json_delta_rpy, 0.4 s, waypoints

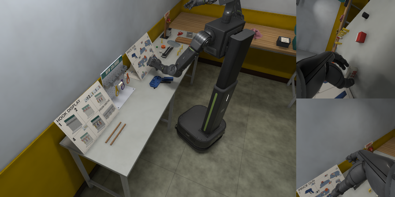R 432 -8 553, 28 79 -54, 92 -37 -8, 81, tips 13 -10 103, 18 89 104, 3 90 105, -11 90 102, -24 88 86. L 510 239 27, 43 -17 -89, -1 98 -20, 34, tips 13 -16 105, 20 -63 105, 5 -62 105, -8 -34 55, -18 -33 50. Base. Camera -675 1319 1154, 55 -45 -70, -63 -77 0

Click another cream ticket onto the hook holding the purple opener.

{"right": {"position": {"x": -0.5, "y": 0.1, "z": 0.2}}, "left": {"position": {"x": 2.3, "y": 0.0, "z": -4.9}, "rotation": {"roll": 0.2, "pitch": -0.1, "yaw": 0.1}, "thumb": {"thumb_x": 0.1, "thumb_y": 0.0, "thumb_z": 0.0}, "index": {"index_x": -0.2, "index_y": 0.1, "index_z": -0.2}, "middle": {"middle_x": 0.0, "middle_y": -0.9, "middle_z": -0.2}, "ring": {"ring_x": 0.0, "ring_y": 0.1, "ring_z": -0.2}, "little": {"little_x": 0.2, "little_y": 0.0, "little_z": 0.1}}, "base": {"forward": 0.0, "left": -0.1, "turn_left": 0.0}}
